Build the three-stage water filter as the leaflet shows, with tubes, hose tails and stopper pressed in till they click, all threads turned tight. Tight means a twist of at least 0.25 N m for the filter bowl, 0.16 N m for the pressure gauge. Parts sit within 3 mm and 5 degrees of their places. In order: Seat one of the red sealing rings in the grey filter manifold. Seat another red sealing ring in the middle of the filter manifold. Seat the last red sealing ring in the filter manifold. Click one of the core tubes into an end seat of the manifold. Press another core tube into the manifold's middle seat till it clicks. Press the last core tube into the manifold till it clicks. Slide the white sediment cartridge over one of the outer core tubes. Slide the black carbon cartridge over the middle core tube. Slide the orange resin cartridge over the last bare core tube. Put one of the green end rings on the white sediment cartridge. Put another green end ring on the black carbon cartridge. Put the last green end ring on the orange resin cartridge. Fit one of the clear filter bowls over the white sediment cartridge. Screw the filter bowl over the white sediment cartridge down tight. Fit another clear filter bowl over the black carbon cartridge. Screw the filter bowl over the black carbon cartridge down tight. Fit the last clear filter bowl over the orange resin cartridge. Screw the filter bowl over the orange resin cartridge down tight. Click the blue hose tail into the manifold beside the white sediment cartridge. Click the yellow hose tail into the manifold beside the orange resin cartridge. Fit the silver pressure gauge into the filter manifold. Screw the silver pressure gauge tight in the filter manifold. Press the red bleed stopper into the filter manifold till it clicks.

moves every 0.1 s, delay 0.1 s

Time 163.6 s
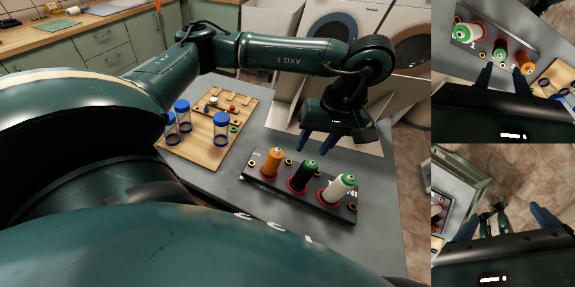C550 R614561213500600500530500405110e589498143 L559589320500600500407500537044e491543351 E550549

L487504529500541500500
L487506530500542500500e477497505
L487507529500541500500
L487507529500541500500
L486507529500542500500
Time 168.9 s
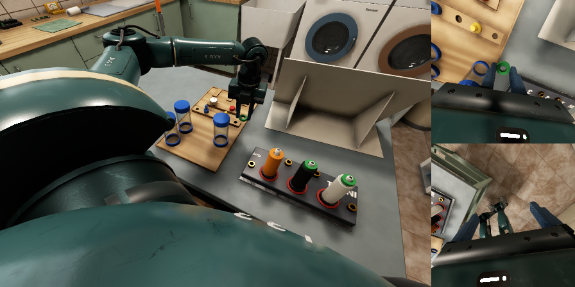C550 R614562213500600500530500405110e590498143 L529607368500600500594500467029e454546352 E550549

L524478458500516500500
L519479455500517500500
L515479454500516500500
L513479453499516500500
L511478453499516500500
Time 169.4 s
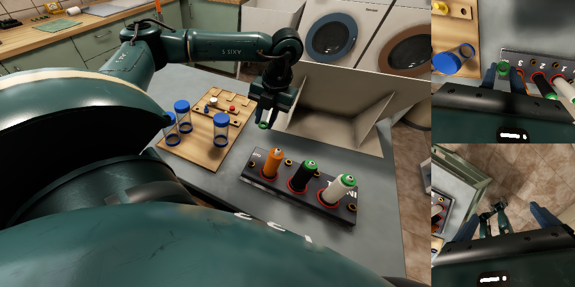C550 R614562213500600500530500405110e590498143 L541594343500600500579500439029e466544354 E550549

L510480454500516500500
L508486456500515500500e522491500
L507493463499513500500e520493499
L504503477499508500500e512501499
L502510491
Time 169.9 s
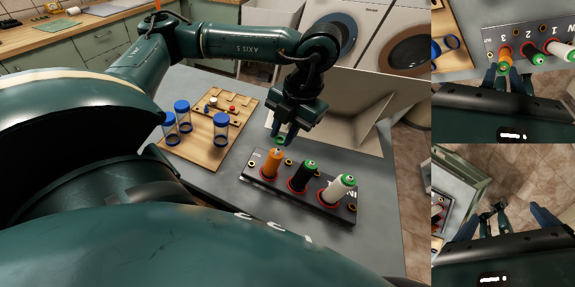C549 R614562213500600500530500405110e590498143 L544589323500600500562500422029e476541354 E550549

L500510499
hold
hold
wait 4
L500504500
L500509500
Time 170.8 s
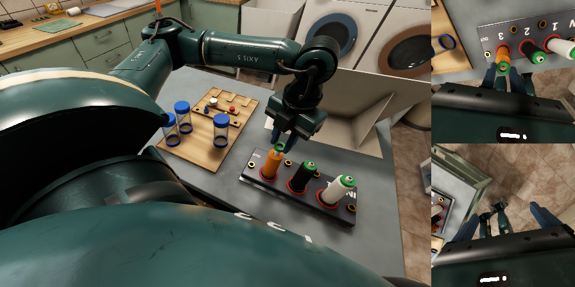C550 R614563213500600500530500405110e590498143 L544592322500600500562500422029e476543354 E550549

L500510500
L500508500
L500507500
L500507500
L500507500
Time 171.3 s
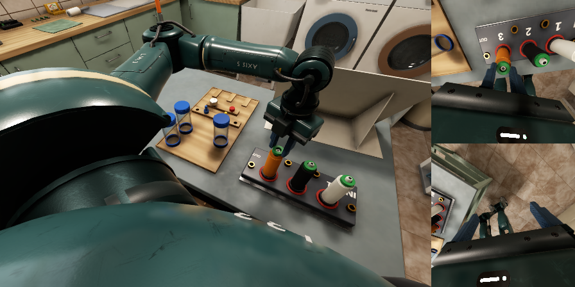C550 R614563213500600500530500405110e590498143 L544597322500600500562500422029e475545354 E550549

L500507500
L500505500
hold
hold
L500501500500500500516
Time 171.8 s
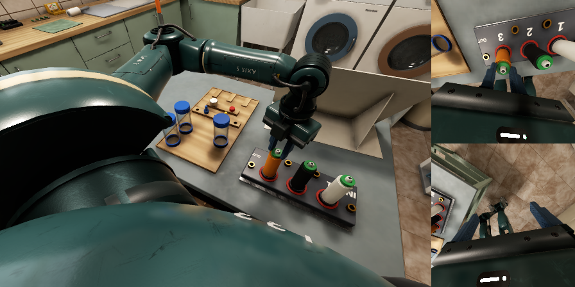C550 R614563213500600500530500405110e590498143 L544599322500600500562500421029e475546354 E550549

hold
hold
hold
hold
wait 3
L499490501
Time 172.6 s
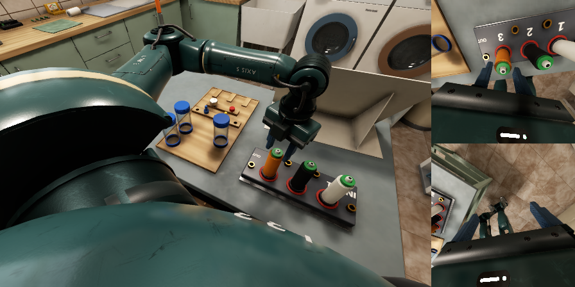C550 R614563213500600500530500405110e590498143 L544599322500600500562500421045e475546354 E550549

L496480504500498500505
L487475514500493500500
L476477525500487500507
L467486533500483500500
L464494536500481500506
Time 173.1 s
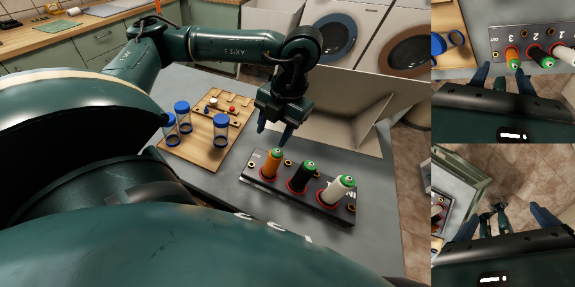C550 R614563213500600500530500405110e590498143 L537589330500600500572500430056e468543354 E550549

L464501537500480500500
L465504536500481500506
L464506537500481501500
L465507536500481501505
L468511533501482500500
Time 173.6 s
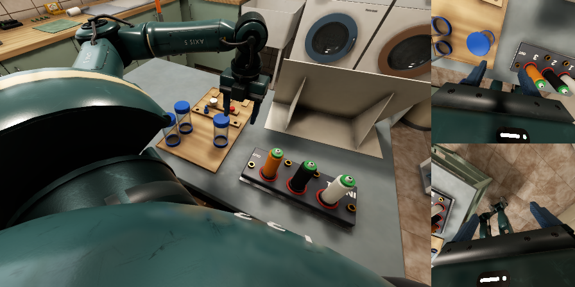C550 R614563213500600500530500405110e590498143 L517591351500600499593500462074e442542349 E550549

L472515528501485500500
L481516519500491500500
L491514510500495500500
L497509503
hold
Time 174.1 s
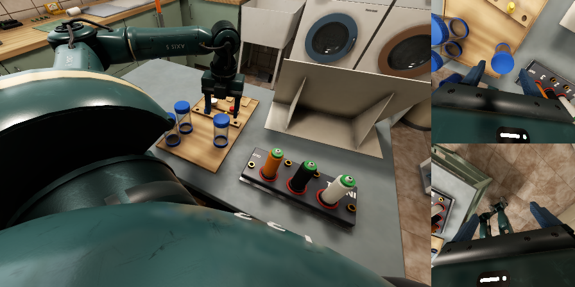C550 R614563213500600500530500405110e590498143 L508598360500600500597500478074e434542345 E550549

hold
hold
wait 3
L500506500
L500513499
L500516499
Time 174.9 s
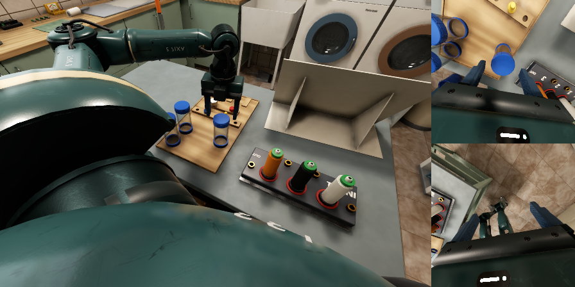C550 R614563213500600500530500405110e590498143 L508599360500600500597500478074e434542345 E550549

L500516500
L500514500
L500510500
L500505500
hold
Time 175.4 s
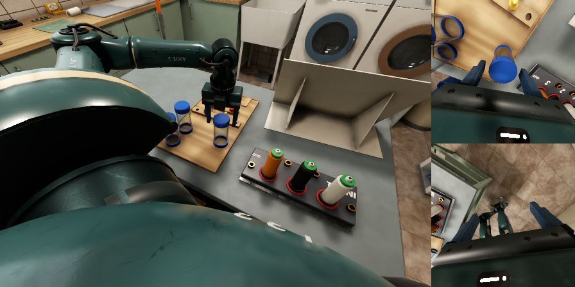C550 R614563213500600500530500405110e590498143 L508606359500600500597500478074e434544345 E550549

hold
L500500500500500501472
hold
L500500500500500500500
hold
hold
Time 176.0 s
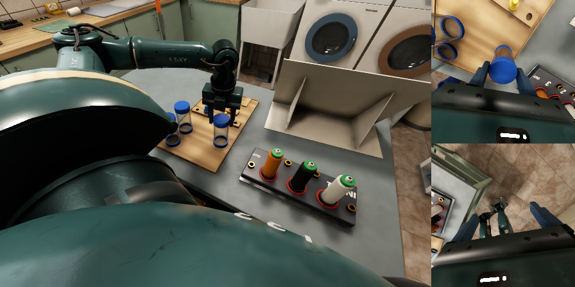C550 R614563213500600500530500405110e590498143 L508606359500600500597500478054e434544346 E550549

hold
L500499500500500500492
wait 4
L501491500
L503480499500497500500
L510468496500489500500
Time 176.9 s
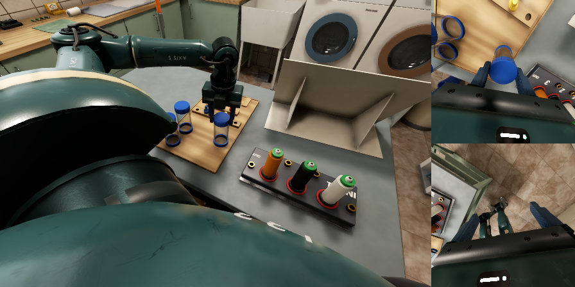C550 R614563213500600500530500405110e590498143 L509604359500600500598500478053e434544345 E550549

L518461493500480500500
L527463490500470500500e524493512
L532470488500463500500e531493513
L534477487500461500500e534495513
L535482486500460500500e536495509
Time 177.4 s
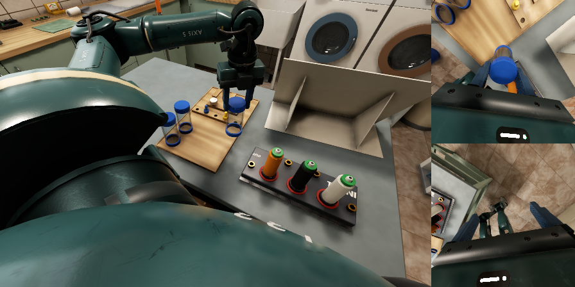C550 R614562213500600500531500405110e590498143 L522585354500600500595500532053e448540351 E550549

L535486486500459500500
L535489486501459500500
L534490486501460499500
L534490486501460499500
L533490485500460499500
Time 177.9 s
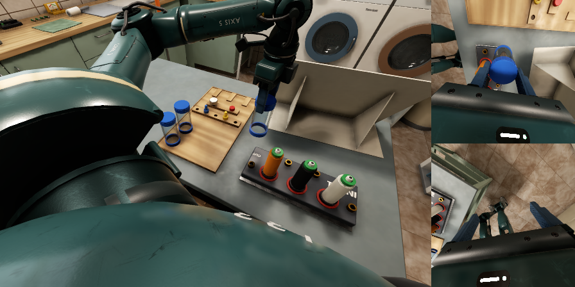C550 R614562213500600500530500405110e589498143 L539579347500600500555500583053e463538354 E550549

L532490484500460500500
L532490483500459500500e534490497
L531490482500459500500
L530490482501460499500
L529490480500460499500
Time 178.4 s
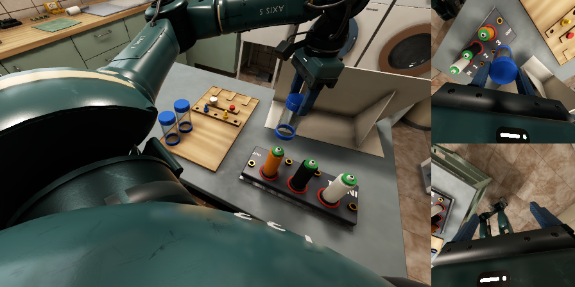C550 R614561213500600500530500405110e589497143 L557572337500600500479500598053e484533352 E550549

L528490479500459500500
L528489477500459500500
L526490475501460500500
L524491474501460500500
L522490471500460499500
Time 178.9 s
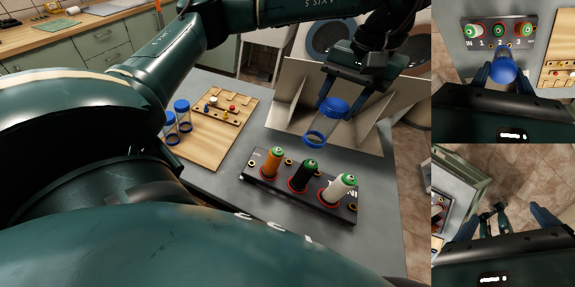C550 R614561213500600500530500405110e589497143 L569568326499600500423499564053e497529348 E550549

L520490469500460499500
L518490465500459500500
L515491463500460500500
L512495464500463500500
L510501469500469500500
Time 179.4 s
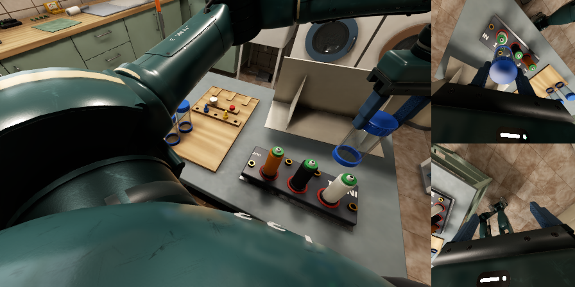C550 R614561213500600500530500405110e589497143 L579563307500600500400500491053e513523339 E550549

L506507480500480500500
L502512491500491499500
L500509498
hold
L500500500
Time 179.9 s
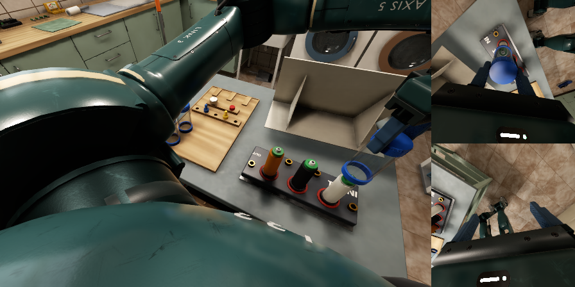C550 R614561213500600500530500405110e589498143 L581567301500600500404500473053e515524337 E550549

hold
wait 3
L500506501
L500512502
L500515501
L501515500
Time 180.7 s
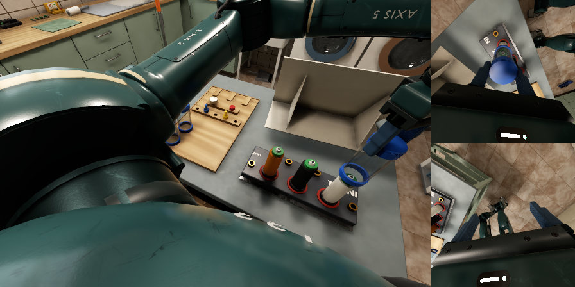C550 R614561213500600500530500405110e589498143 L581570302500600500404500473053e515526337 E550549

L501515500
L500517500500499501500
L500522500
L500527500500500500500
L500531500
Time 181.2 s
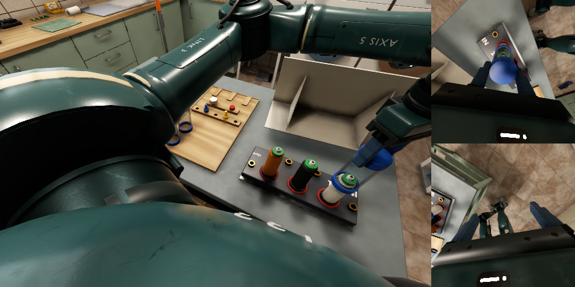C550 R614561213500600500530500405110e589498143 L581582302500600500404500473053e515532338 E550549

L500532500
L499527500
L499519500
L500509500
L500503500
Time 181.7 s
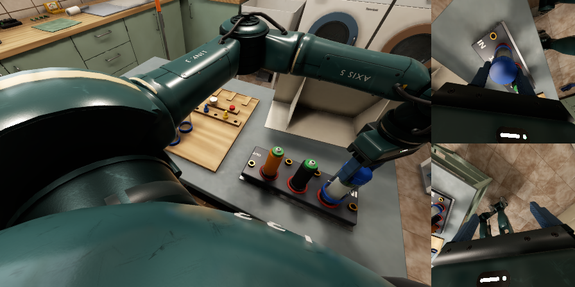C550 R614561213500600500530500405110e589498143 L581593302500600500404500473053e515537339 E550549

hold
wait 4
L500503500
L500507500
L500508500
L500506500
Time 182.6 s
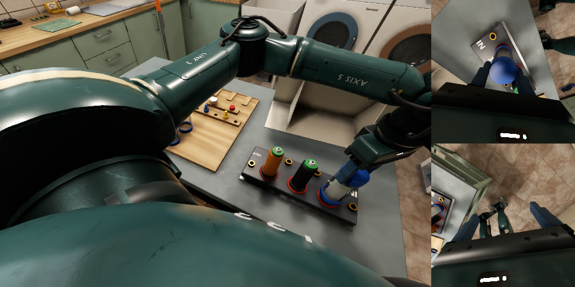C550 R614561213500600500530500405110e589498143 L581596302500600500404500473054e515539339 E550549

L500503499
L500502500
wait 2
L500502500500523500500
L500502500500546500500
L500502500499556500500
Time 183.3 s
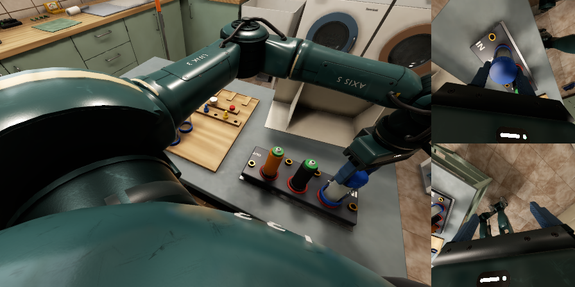C550 R614561213500600500530500405110e589498143 L581596302500600500401500484053e516539339 E550549

L500502500499557500500
L500502500499558501500
L500502499499558501500e501498500
L500502499499558501500
L500502499500558501500
